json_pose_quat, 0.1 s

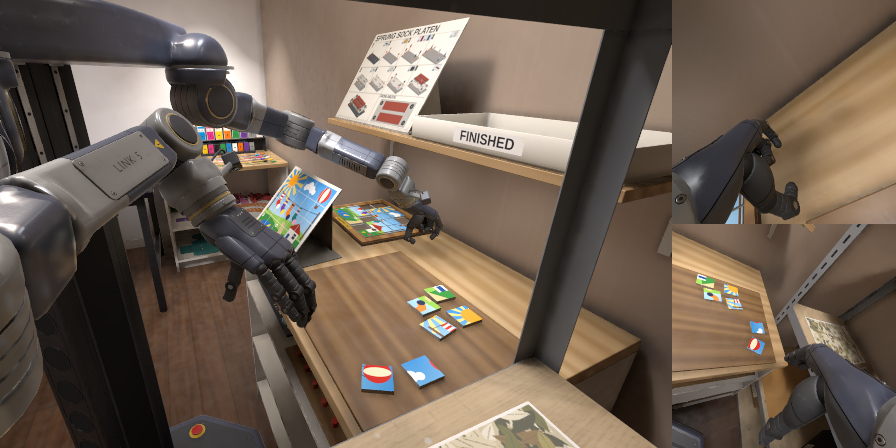R 343 -80 174, 0 0 -100, 100 0 0, 96, tips 15 -12 123, 21 106 124, 4 106 125, -13 107 122, -28 104 102. L 546 494 30, 0 0 -100, -74 -67 0, 36, tips 15 -12 112, 16 -82 113, 6 -44 74, -10 -40 66, -21 -39 60. Base. Camera 535 -444 458, -23 89 -39, 97 26 1
{"right": {"position": [0.343, -0.080, 0.174], "rotation": [0.001, -0.707, -0.707, 0.001], "gripper": 0.096, "thumb": [0.015, -0.012, 0.123], "index": [0.021, 0.106, 0.124], "middle": [0.004, 0.106, 0.125], "ring": [-0.013, 0.107, 0.122], "little": [-0.028, 0.104, 0.102]}, "left": {"position": [0.546, 0.494, 0.030], "rotation": [0.000, -0.913, 0.407, 0.002], "gripper": 0.036, "thumb": [0.015, -0.012, 0.112], "index": [0.016, -0.082, 0.113], "middle": [0.006, -0.044, 0.074], "ring": [-0.010, -0.040, 0.066], "little": [-0.021, -0.039, 0.060]}, "base": [0.000, 0.000, 0.000]}

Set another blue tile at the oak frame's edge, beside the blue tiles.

{"right": {"rotation": [0.001, -0.707, -0.707, 0.000]}, "left": {"position": [0.563, 0.434, 0.029], "rotation": [-0.001, -0.919, 0.395, 0.002], "index": [0.015, -0.082, 0.113], "middle": [0.006, -0.044, 0.073]}}
